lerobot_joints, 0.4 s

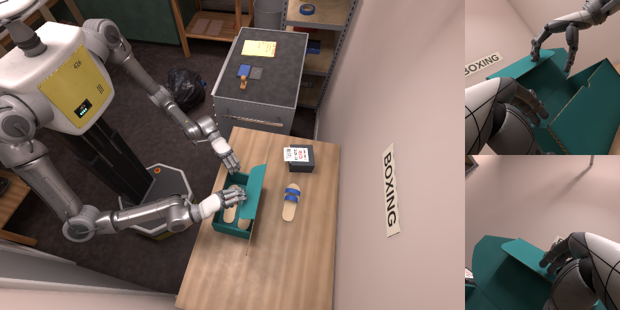R joints 22 27 -36 86 19 5 15, 734 -111 198, 66 49 -56, 45 34 83, 78, tips 11 3 134, 25 98 136, 6 96 135, -11 101 131. L joints 10 12 -29 98 19 -28 -4, 646 45 111, 48 -33 -81, -66 48 -58, 49, tips 13 -18 134, 25 -83 135, 7 -83 135, -11 -84 131. Torso joints 927. Base. Camera 882 -419 1083, -22 47 -85, 94 33 -6
{"right_j1.pos": 21.7, "right_j2.pos": 27.4, "right_j3.pos": -35.8, "right_j4.pos": 86.4, "right_j5.pos": 19.2, "right_j6.pos": 4.5, "right_j7.pos": 15.4, "right_grip.pos": 75, "right_thumb_x.pos": 10.8, "right_thumb_y.pos": 3.0, "right_thumb_z.pos": 134.3, "right_index_x.pos": 24.5, "right_index_y.pos": 98.0, "right_index_z.pos": 135.5, "right_middle_x.pos": 5.8, "right_middle_y.pos": 96.2, "right_middle_z.pos": 135.1, "right_ring_x.pos": -11.0, "right_ring_y.pos": 100.6, "right_ring_z.pos": 131.4, "left_j1.pos": 10.2, "left_j2.pos": 12.0, "left_j3.pos": -29.1, "left_j4.pos": 98.2, "left_j5.pos": 19.3, "left_j6.pos": -28.1, "left_j7.pos": -4.2, "left_grip.pos": 47, "left_thumb_x.pos": 13.2, "left_thumb_y.pos": -18.1, "left_thumb_z.pos": 134.0, "left_index_x.pos": 25.0, "left_index_y.pos": -83.2, "left_index_z.pos": 135.1, "left_middle_x.pos": 6.6, "left_middle_y.pos": -83.2, "left_middle_z.pos": 135.4, "left_ring_x.pos": -11.2, "left_ring_y.pos": -84.4, "left_ring_z.pos": 131.3, "t1.pos": 927.2, "forward.pos": 0.0, "left.pos": 0.0, "turn_left.pos": 0.0}

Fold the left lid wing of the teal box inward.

{"right_j1.pos": 22.4, "right_j2.pos": 32.5, "right_j3.pos": -37.3, "right_j4.pos": 87.2, "right_j5.pos": 21.3, "right_j6.pos": 5.2, "right_j7.pos": 18.0, "right_grip.pos": 95, "right_thumb_x.pos": 9.1, "right_thumb_y.pos": -7.6, "right_thumb_z.pos": 133.9, "right_index_x.pos": 24.6, "right_index_y.pos": 109.9, "right_index_z.pos": 135.6, "right_middle_x.pos": 6.8, "right_middle_y.pos": 109.7, "right_middle_z.pos": 135.2, "right_ring_x.pos": -12.1, "right_ring_y.pos": 108.6, "right_ring_z.pos": 132.2, "left_j1.pos": 10.8, "left_j2.pos": 12.1, "left_j3.pos": -27.1, "left_j4.pos": 97.5, "left_j5.pos": 19.7, "left_j6.pos": -24.0, "left_j7.pos": -4.4, "left_grip.pos": 63, "left_thumb_x.pos": 11.6, "left_thumb_y.pos": -8.2, "left_thumb_z.pos": 134.0, "left_index_x.pos": 25.0, "left_index_y.pos": -94.3, "left_index_z.pos": 135.1, "left_middle_x.pos": 6.7, "left_middle_y.pos": -92.6, "left_middle_z.pos": 135.5, "left_ring_x.pos": -11.3, "left_ring_y.pos": -94.6, "left_ring_z.pos": 131.3, "t1.pos": 927.1, "forward.pos": 0.0, "left.pos": 0.0, "turn_left.pos": 0.0}
